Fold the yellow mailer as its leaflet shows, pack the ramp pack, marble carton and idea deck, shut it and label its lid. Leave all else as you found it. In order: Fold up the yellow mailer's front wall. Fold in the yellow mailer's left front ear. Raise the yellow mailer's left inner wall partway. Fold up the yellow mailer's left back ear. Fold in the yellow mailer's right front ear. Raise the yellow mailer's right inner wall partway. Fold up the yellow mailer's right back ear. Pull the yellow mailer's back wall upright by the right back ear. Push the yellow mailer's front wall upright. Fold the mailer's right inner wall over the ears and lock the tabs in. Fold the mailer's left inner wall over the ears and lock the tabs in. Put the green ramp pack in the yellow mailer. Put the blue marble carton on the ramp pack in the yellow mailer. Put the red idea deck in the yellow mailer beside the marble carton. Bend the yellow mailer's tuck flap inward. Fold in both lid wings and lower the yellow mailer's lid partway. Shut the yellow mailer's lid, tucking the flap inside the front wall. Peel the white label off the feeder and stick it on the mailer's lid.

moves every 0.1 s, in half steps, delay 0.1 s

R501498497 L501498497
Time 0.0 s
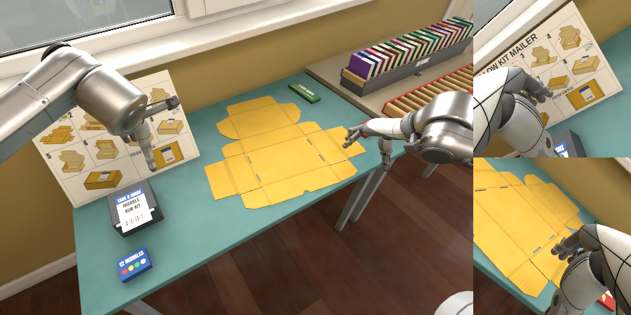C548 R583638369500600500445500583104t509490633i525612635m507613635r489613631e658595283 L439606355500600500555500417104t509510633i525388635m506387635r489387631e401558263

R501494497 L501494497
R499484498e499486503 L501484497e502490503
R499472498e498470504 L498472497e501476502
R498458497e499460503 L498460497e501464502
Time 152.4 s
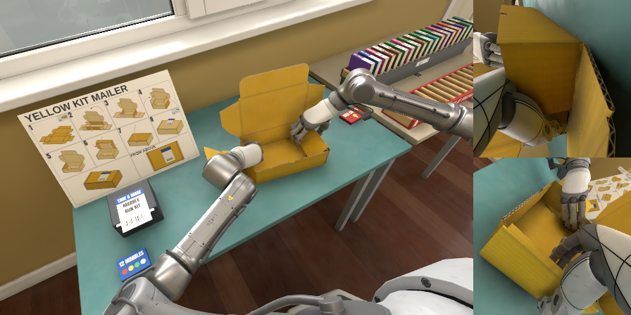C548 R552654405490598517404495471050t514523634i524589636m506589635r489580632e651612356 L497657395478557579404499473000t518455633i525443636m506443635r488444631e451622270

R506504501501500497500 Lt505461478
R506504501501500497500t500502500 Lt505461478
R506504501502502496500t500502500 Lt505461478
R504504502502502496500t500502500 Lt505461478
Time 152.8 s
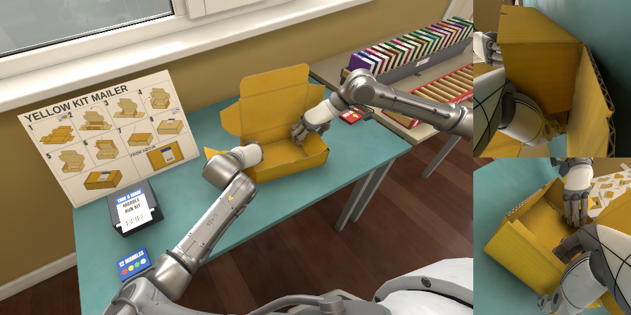C548 R554655405492598517404497472048t514525634i524590636m506589635r489582632e652612356 L498657395478557579404499473000t518455633i525443636m506443635r488444631e451622270

R503502501501500497500t500502500 Lt505461478
R503504501501500497500t500502500 Lt505461478
Rt500502500 Lt505461478
R500506500501500497500t500502500 Lt505461478
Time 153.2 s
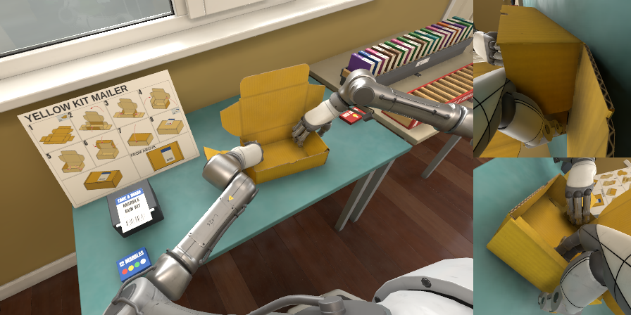C548 R555656405494598518404499472046t515528634i524589636m506589635r489582632e652611356 L498657395478557579404499473000t518455633i525443636m506443635r488444631e451622270

Rt500502500 Lt505461478
R500504500 Lt505461478
Rt500502500 Lt505461478
Lt505461478
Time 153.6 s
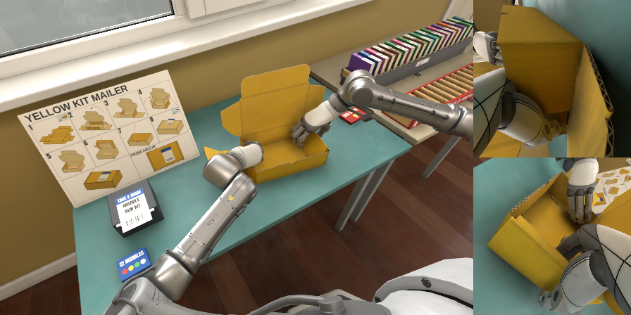C548 R555657405495598518404500472043t515530634i524589636m506589635r489582632e652612356 L498657395478557579404499473000t518455633i525443636m506443635r488444631e451622270

Rt500502500 Lt505461478
Lt505461478
Rt500501500 Lt505461478
Rt500501500 Lt505461478
Rt500501500 Lt505461478
Rt500501500 Lt505461478
Lt505461478
Lt505461478
Rt500501500 Lt505461478
Ri500498500m500499500r500502500 Lt505461478
Rt501514495i500490499m500494499 Lt505461478
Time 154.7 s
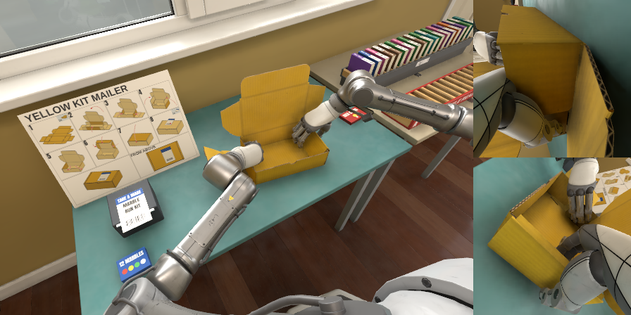C548 R555657405495598518404500472040t516533634i524589636m506589635r489582632e652612356 L498657395477557579404499473000t518455633i525443636m506443635r488444631e451622270

Rt503528488i499481497m500490498r500499499 Lt505461478
Rt504534483i499477496m500488498r500494499 Lt505461478m500511494
Rt503529485i499484497m500492498r500494499 Lt505461478
Rt502527486i499489497m500492498r500494499 Lt505461478
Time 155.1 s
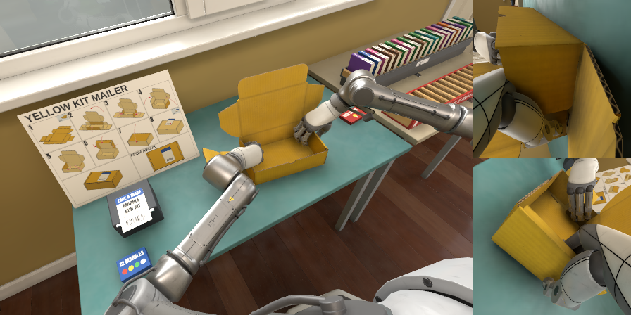C548 R556657406495598519404500472009t519549629i524570633m506577633r489580631e652611356 L498657394478556579404499473000t518455633i524442636m506444634r489445630e451622269

Rt501525488i499489497m500493499r500495499 Lt505461478
Rt501525487i499488497r500496500 Lt505462478
Rt501526486i499486496m500495499r500496500 Lt505462478
Rt501527485m500494498r500497500 Lt505461478
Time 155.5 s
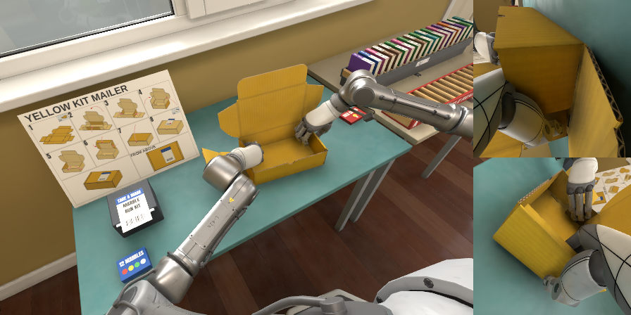C548 R556657406495598518404500472004t519551629i524570634m506572633r489574630e652611356 L498657394477556580404499473000t518455633i524442636m506444634r489446630e451623269

Rt501528485i499485495r500496500 Lt505462478
Rt501528484 Lt505462478
Rt499510496i500501499m500503500r500502500 Lt505462478
Rt496477503i499508499m500505500r500504499 Lt505462478
Rt496479502i499508498m500507499r500505499 Lt505462478
Rt497480501i498509499m500502500r500501500 Lt505462478
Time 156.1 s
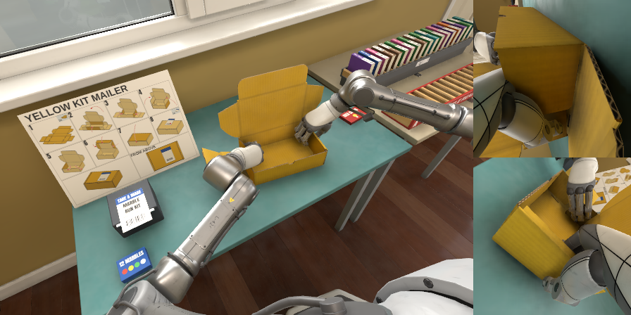C548 R555657406495598518404500472011t518546631i524573633m506574633r489573630e652612356 L498657394477556580404499473000t518455633i524442636m506444634r489446630e451623269

Rt498488501i500502501m500498500r500498500 Lt505462478
Rt499497500i501497501m500494500r500496500 Lt505462478
Rt500502501i501494501m500492500r500494500 Lt505462478
Rt501504500m500491499r500494500 Lt505462478
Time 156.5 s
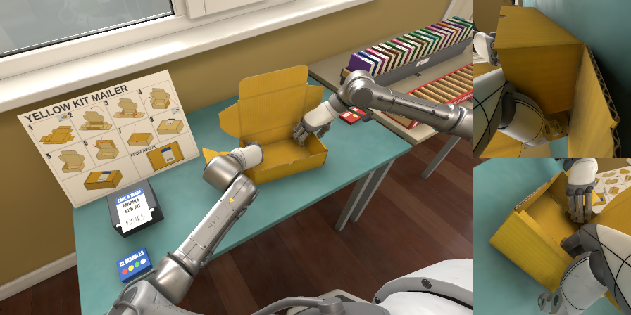C548 R555657405495598518404500472037t515525633i523580633m506576633r489575630e651612356 L498657394477556580404499473000t518455633i524442636m506444635r489445630e452623269

Lt505462478
Rt500502500i500499500m499497498r500499500 Lt505462478
Rm499502498r500503500 Lt505462478
Rm499506498r500504500 Lt505462478
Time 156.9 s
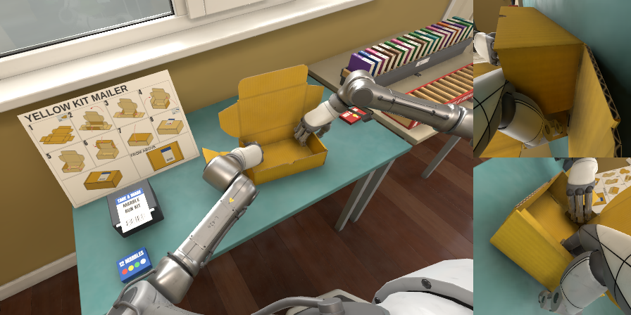C548 R555657405495598518404500472027t515529633i523575634m506569632r489569630e651612356 L498657394477556580404499473000t518455633i524442636m506444635r489445630e452623269

Rm500509499 Lt505462478
Rm501509500 Lt505462478
Ri500499500m501502502 Lt505462478
Rt500499501i501505502m501504505r500500501 Lt505462478
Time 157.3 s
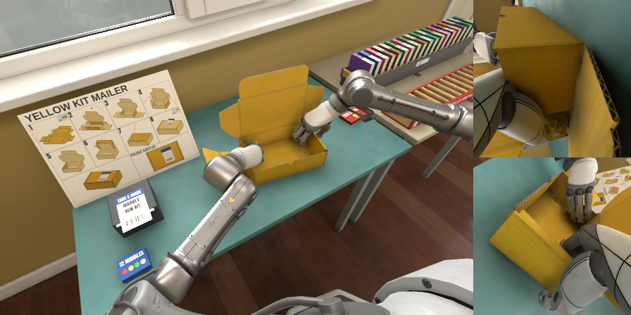C548 R555657405495598518404500472031t515530633i523575634m506579631r489573630e651612356 L498657394477556580404499473000t518455633i524442636m506444635r489445630e452623269

R497498499504500502500m500500504r500499501 Lt505462478
R494494502508500502500m500496502r500501500 Lt505462478
R494494502509500503500m500495500 Lt505462478
R494494502512500504500m500494500 Lt505462478
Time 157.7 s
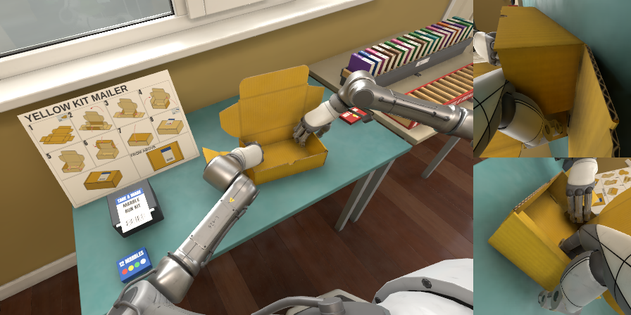C548 R554657405494598520404500472035t515529634i524579636m506580636r489575632e652612356 L498657394477556580404499473000t518455633i524442636m506444635r489445630e452623269

R496494501518500505500t500503499i500497499m500499499 Lt505462478
R497494499527500508500t501512497i500492499m500497499r500499500 Lt505462478
R498496497533500509500t502522493i499487497m500494497r500498500 Lt505462478
R499498496536500510500t502526490i499484496m500492497r500497500 Lt505462478
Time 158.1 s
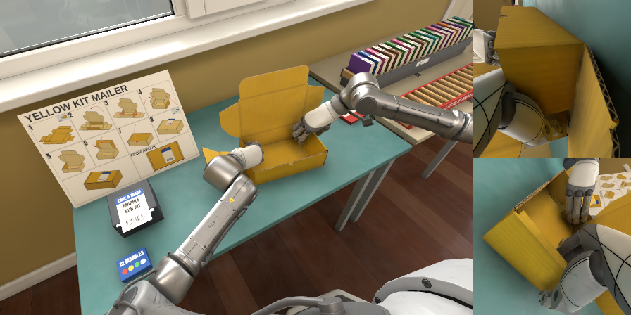C548 R553655406490594534404500472027t516533633i525577635m506576635r489575631e654615353 L498657394477556580404499473000t518455633i524442636m506444635r489445630e452623269

R499498496537500511500t501517494i499490498m500496499 Lt505462478
R497500492537500511500t499508498i500499500 Lt505462478
R494500492537500511500t498500501i500504502m500502502 Lt505462478
R495500493537500511500t498497501i501506501m500503501 L499524498517502503500t505462478
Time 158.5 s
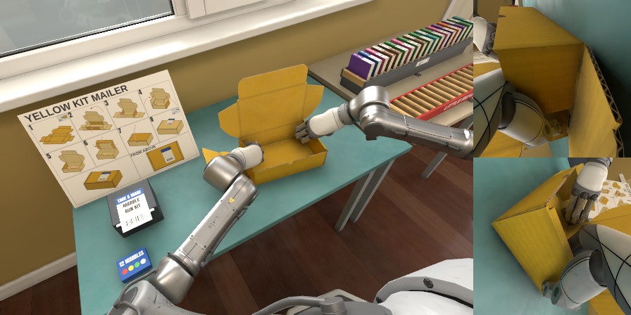C548 R554654407484581556404500472009t518543631i524567633m506569633r489572631e659622344 L498657394477556580404499473000t518455633i524442636m506444635r489446630e452623269

R497500495537500511500t498496501i501505501m500503501 Lt505462478
R498500494536500510500t498499501i500500501m500500501 Lt505462478
R499500496523500506500t499500501i500499501r500501500 Lt505462478
R499502498511500502500t499500500 Lt505462478
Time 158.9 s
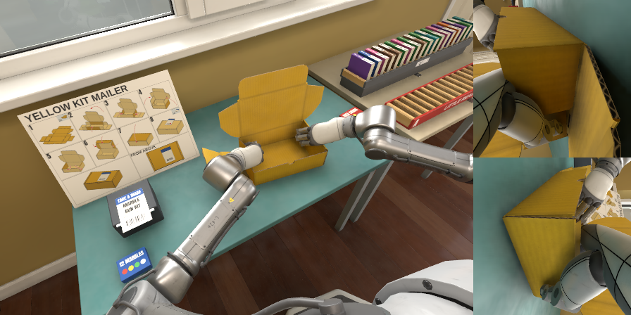C548 R553653406478563575404500472020t516537633i525574635m506572635r489572631e660630332 L498657394478556580404499473000t518455633i524442636m506444635r489446630e451623269

Rt499500500m500499500 L496524498t505462478
Rt499500500 Lt505462478
R500500500t499502500i500498499m500499500 Lt505462478
Rt500507498i499494498m500498499 Lt505462478
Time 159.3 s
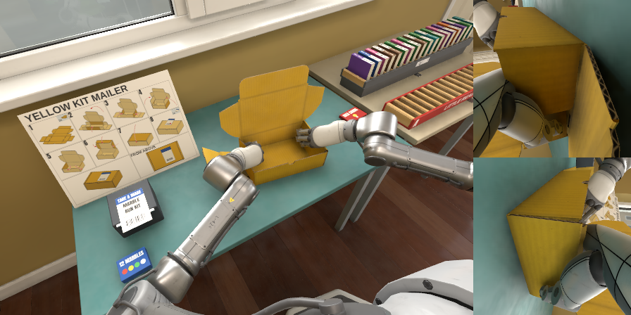C548 R553654406477559578404500472020t516536634i525573636m506571635r489573631e660631330 L498657394477556580404499473000t518455633i524442636m506444635r489445630e452623269

Rt501514496i499491498m500496499r500499500 Lt505462478
Rt501517494i499489497m500495498r500498500 Lt505462478
Rt501518493i499491497 Lt505462478
Rt501520491i499492497m500496498r500497500 Lt505462478
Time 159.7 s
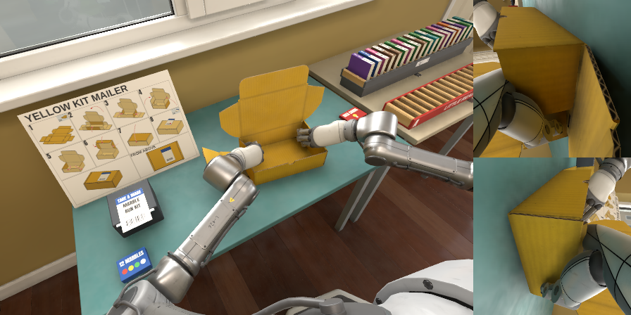C548 R553654407477559578404500472010t517541633i524567634m506567634r489572631e660631330 L498657394477556580404499473000t518455633i524442636m506444635r489445630e452623269

Rt501523489i499492497r500497499 Lt505462478
R495500496t502526487i499490496m500495498r500496499 Lt505462478
Rt502529485i499488496m500494498r500496499 Lt505462478
Rt503531483i499486495m499493498 Lt505462478
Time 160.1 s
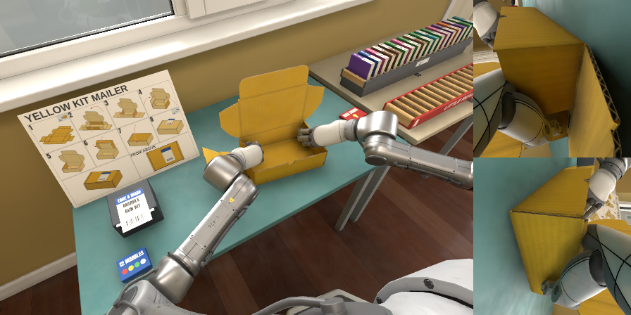C548 R554654407478559578404500472005t518544632i524564633m507565633r489569630e660631330 L498657394477556580404499473000t518455633i524442636m506444635r489446630e452623269

R494502495t502531483m499493497r500497500 Lt505462478
Rt503533482i498485494m499491497 Lt505462478
Rt503534481r500498500 Lt505462478
Rt503534481r500497499 Lt505462478
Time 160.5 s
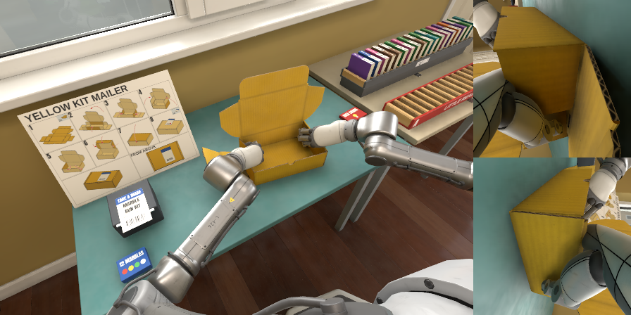C548 R554654407478559578404500472004t518544632i524563633m506564634r489564630e660631330 L498657394477556580404499473000t518455633i524442636m506444635r489445630e452623269

Rt503534481m500491496 Lt505462478
Rt502534481 Lt505462478
Rt502534482 Lt505462478
Rt502532483i498487495m500492496 Lt505462478
R495502496t500526488i499490497m500494497r500498500 Lt505462478
R498502497t499522490i499493498m500495498r500499500 Lt505462478
Rt499520492i500494498 Lt505462478
R501504497t498518492i500495498m500496498 Lt505462478
R501508497t498517493i500496499 Lt505462478
R499514498t498516494 Lt505462478
R499520498500500500500t497515494i499496499 Lt505462478
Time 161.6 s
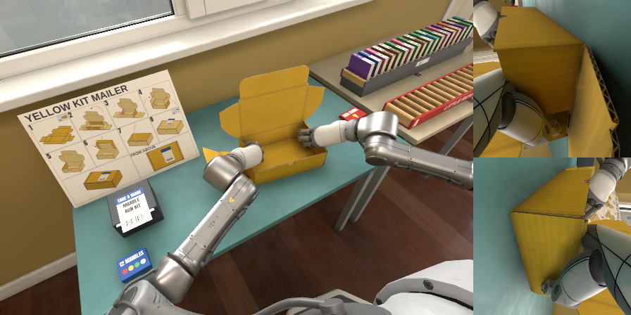C548 R554654407477558578404500472005t518544632i525564634m507565634r489565630e661631330 L498657394477556580404499473000t518455633i524442636m506444635r489445630e452623269

R499526498t497514494 Lt505462478
R499530498500500500500t501515494i499494498m500498500r500499500 Lt505462478
R500534500t501515494 Lt505462478
R500538500t501516494 Lt505462478
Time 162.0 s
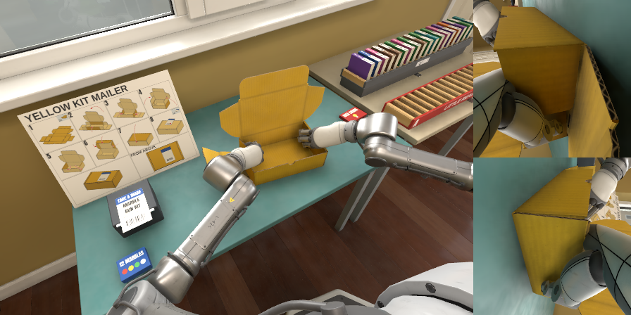C548 R554655407478559578404500473005t517543633i524564634m507564633r489565630e660631329 L498657394477556580404499473000t518455633i524442636m506444635r489445630e452623269

R500540500506498501500t501516494 Lt505462478
R501540502t501516494 Lt505462478
Rt501516494r500499500 Lt505462478
Rt501516494 Lt505462478
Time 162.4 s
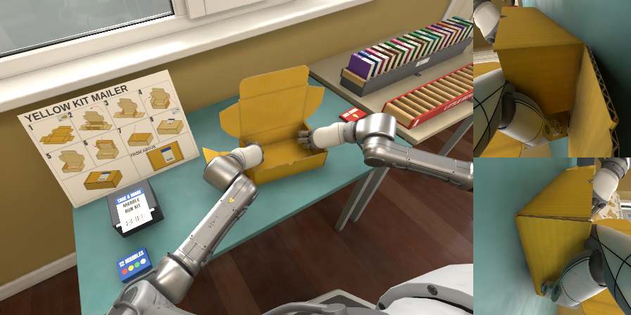C548 R554656406478561576404499473005t517542633i524563634m507564634r489564631e660631330 L498657394477556580404499473000t518455633i524442636m506444635r489445630e452623269

Rt501516494 Lt505462478
Rt502519492i499494498m500497499r500498500 Lt505462478
Rt504531484i498487494m499494497r500496499 Lt505462478
R502536503t505536480i498484493m499492496r500495498 Lt505462478
Rt505537480i499483493m499491497r500495498 Lt505462478
R503538501t505537480i499483493m500492497 Lt505462478
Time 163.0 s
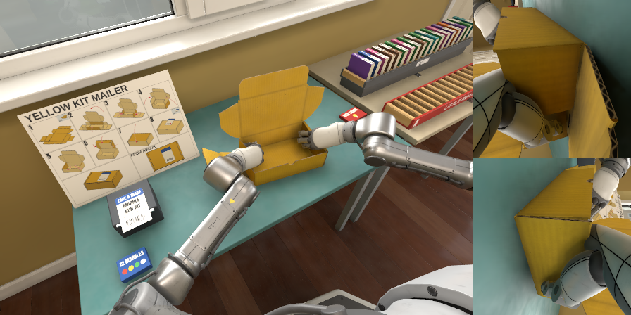C548 R554656406478562575404499473004t517543633i523562633m506563633r489563631e660631331 L498657394477556580404499473000t518455633i524442636m506444635r489445630e452623269

Rt505537480 Lt505462478
Rt505537479m500492496 Lt505462478
Rt505537479 Lt505462478
Rt505537479 Lt505462478
Rt504530485i498487494m500493497r500496499 Lt505462478
R502538503t501512496i499495498m500497499r500499500 Lt505462478
Rt500499500i501500500m500501500r500501500 Lt505462478
Ri500501500 Lt505462478
Ri500501500m500501500r500501500 Lt505462478
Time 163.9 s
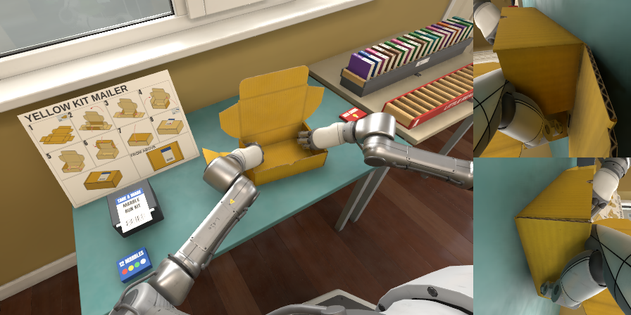C548 R553657406478562575404499472007t517540634i525563634m506563634r489564631e660631331 L498657394477556580404499473000t518455633i524442636m506444635r489445630e452623269

Rt500501499i500502500m500502500r500502500 Lt505462478
Rt500500499i500503500m500503500r500503500 Lt505462478
Rt499494500i500507501m500507501r500507500 Lt505462478
Rt498487500i500512501m500510501r500509500 Lt505462478
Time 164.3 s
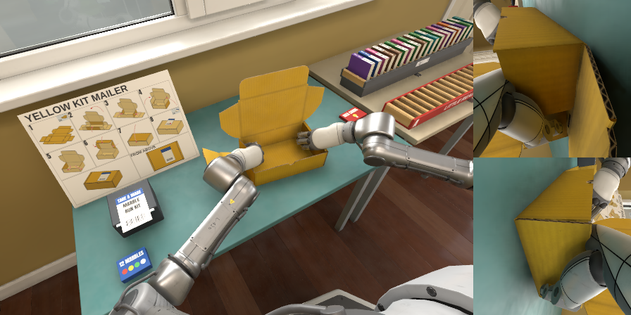C548 R553657405478563574404499473012t517538633i524566634m506566634r489567631e660631331 L498657394477556580404499473000t518455633i524442636m506444635r489445630e452624269

Rt497484500i500514501m500512501r500511500 Lt505462478
Rt498487501i500514501m500512501r500511500 Lt505462478
Rt498489501i500512501m500512501r500511500 Lt505462478
Rt499493500m500508500 Lt505462478
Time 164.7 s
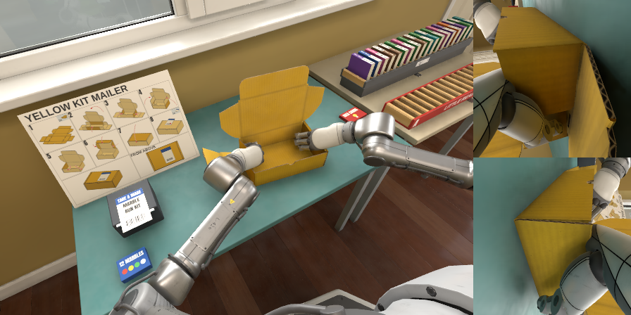C548 R553657405478563574404499473045t514521634i524583635m506582635r488581631e660631331 L498657394477556580404499473000t518455633i524442636m506444635r489445630e452624269

Rm500503500r500504500 Lt505462478
Ri501500500 Lt505462478
Ri500498500 Lt505462478
Lt505462478
Lt505462478
Lt505462478
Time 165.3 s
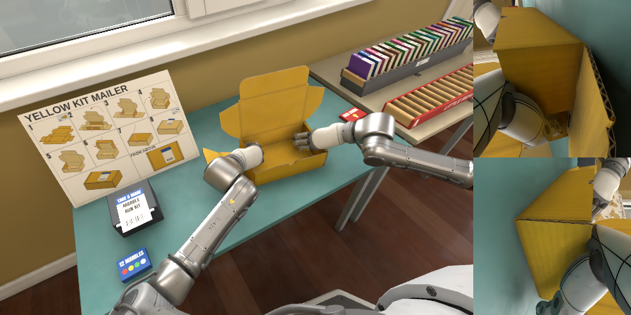C548 R553657405479563574404500473055t513516634i525586636m506587636r488586631e660631331 L498657394477556580404499473000t518455633i524442636m506444635r489445630e452624269

R505516507514498503500e498518472 Lt505462478
R502498506508498502500 Lt505462478
R495484506500498500500 Lt505462478
R491474504487498499500 Lt505462478
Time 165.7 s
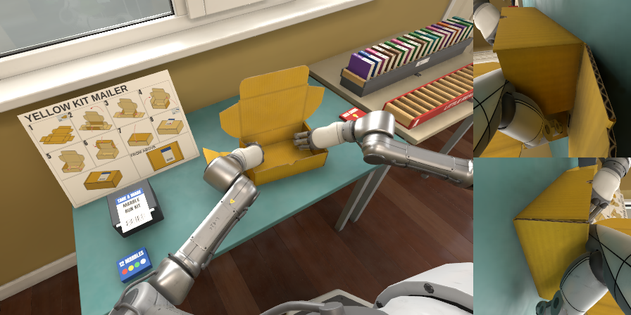C548 R553657406479565573404501473055t513516634i525586636m506587636r488586631e660631331 L498657394477556580404499473000t518455633i524442636m506444635r489445630e452624269

R486480500475498495500 Lt505462478
R486490500467498491500 Lt505462478
R485502503463500489500 Lt505462478
R487510502466500489500 Lt505462478
